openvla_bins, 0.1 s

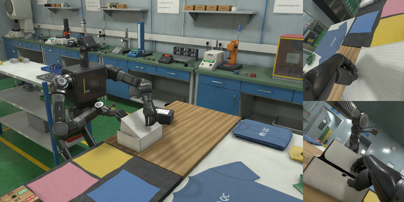R -166 141 1653, 63 77 -10, 55 -53 -65, 30, tips 15 25 124, 21 69 125, 4 69 126, -13 69 121, -28 72 109. L -27 142 1578, -3 89 46, -25 -45 86, 2, tips 14 -39 124, 21 -56 126, 4 -56 125, -12 -57 122, -28 -58 109. Base. Camera 1659, 1 -93 -36

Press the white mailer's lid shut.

128 129 129 128 128 128 82 128 128 128 128 128 128 127 128 127 128 128 128 128 128 128 128 129 128 128 128 128 20 128 128 128 128 128 128 128 128 128 128 128 128 128 128 128 128 128 128
